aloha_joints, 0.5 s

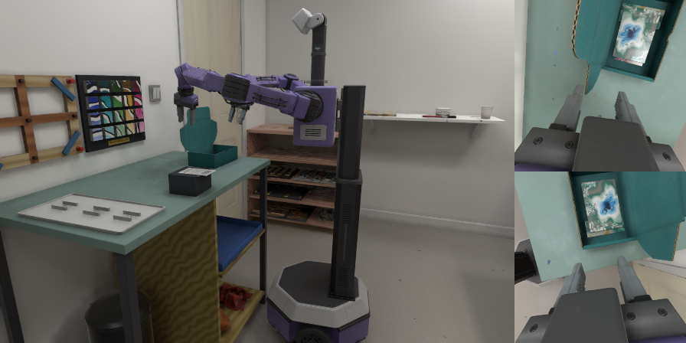R joints 121 52 73 117 -50 -76 2, 471 -104 195, 20 35 -92, 97 -17 15, 50. L joints 109 40 83 78 -40 -98 -30, 608 176 222, 15 -27 -95, -98 11 -19, 50. Torso joints 737. Base. Camera -77 1557 383, 24 -94 -26, -97 -25 0
[1.901, 0.706, 1.448, 1.365, -0.705, -1.705, -0.529, 0.53, 2.104, 0.909, 1.267, 2.045, -0.871, -1.330, 0.033, 0.54, 0.737, 0.000, 0.000, 0.000]

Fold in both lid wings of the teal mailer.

[1.738, 0.545, 1.541, 0.757, -0.190, -2.021, -0.777, 0.53, 1.901, 0.880, 1.371, 1.521, -0.492, -1.392, -0.462, 0.54, 0.737, 0.000, 0.000, 0.000]
